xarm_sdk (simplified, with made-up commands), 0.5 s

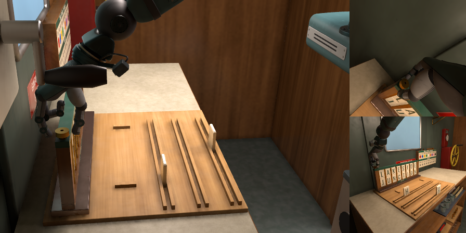R -67 763 209, 1 1 -100, -16 99 1, 23, tips 15 20 124, 15 71 125, 7 44 67. Base. Camera -823 661 597, 89 -14 -43, -14 -99 3
arm.set_servo_cartesian([-66.7, 763.1, 209.4, 179.5, 0.8, -170.5])
arm.set_gripper_position(200)
arm.move_thumb(14.5, 20.0, 124.3)
arm.move_index(15.2, 71.4, 125.2)
arm.move_middle(6.6, 43.8, 67.0)
base.move(0.0, 0.0, 0.0)

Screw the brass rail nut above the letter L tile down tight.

arm.set_servo_cartesian([-69.4, 760.8, 207.6, 178.9, 44.7, -126.8])
arm.set_gripper_position(131)
arm.move_thumb(15.3, 23.7, 124.4)
arm.move_index(15.3, 63.5, 125.3)
arm.move_middle(6.6, 43.5, 74.1)
